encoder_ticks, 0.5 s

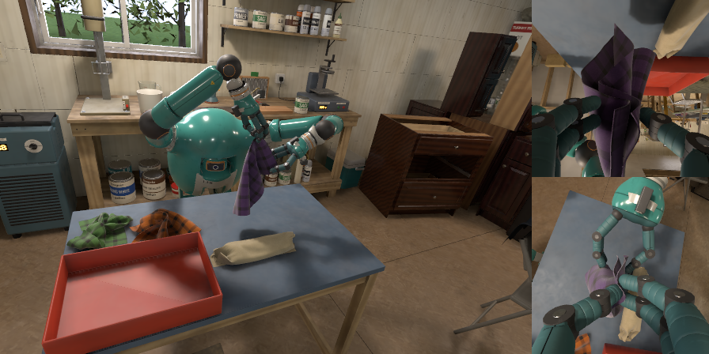R joints 142 44 -49 71 111 -102 52, 503 28 364, 6 46 -88, 93 29 22, 0, tips 0 -6 143, 12 7 144, -12 5 146. L joints 131 84 -79 100 -28 60 36, 505 83 252, -3 -83 -55, 100 -4 0, 40, tips 0 28 145, 12 -29 146, -12 -29 146. Torso joints 322. Base. Camera 1330 -352 689, -79 40 -46, 40 91 11
3663,2553,1486,2854,3314,885,2644,0,0,-6,143,12,7,144,-12,5,146,3541,3001,1146,3189,1726,2732,2461,40,0,28,145,12,-29,146,-12,-29,146,322,0,0,2048

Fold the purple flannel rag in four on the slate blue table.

3663,2553,1486,2855,3314,885,2644,0,0,10,134,12,-5,139,-12,-9,138,3540,3000,1147,3187,1726,2733,2460,23,0,16,143,12,-20,145,-12,-19,145,322,0,0,2048
